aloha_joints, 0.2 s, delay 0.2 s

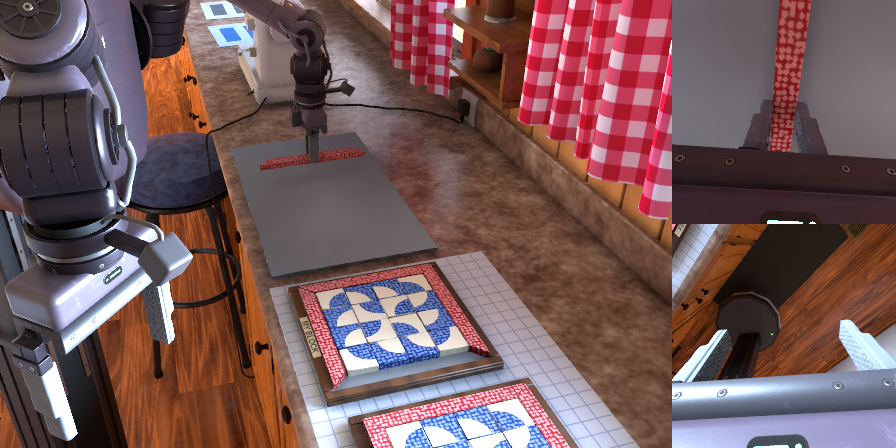R joints -23 140 25 101 -71 43 130, 469 -334 361, 0 0 -100, 0 -100 0, 110. L joints 72 123 -106 102 -58 0 -70, 136 615 72, -3 4 -100, 66 -75 -5, 22. Torso joints 908. Base. Camera 826 -625 762, -39 76 -53, 90 44 -2
[1.254, 2.142, -1.851, 1.782, -1.016, 0.005, -1.214, 0.20, -0.393, 2.445, 0.431, 1.767, -1.244, 0.742, 2.265, 1.00, 0.908, 0.000, 0.000, 0.000]

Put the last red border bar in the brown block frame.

[1.269, 1.994, -1.794, 1.979, -1.110, -0.139, -0.890, 0.15, -0.393, 2.444, 0.431, 1.768, -1.244, 0.741, 2.266, 1.00, 0.909, 0.000, 0.000, 0.000]
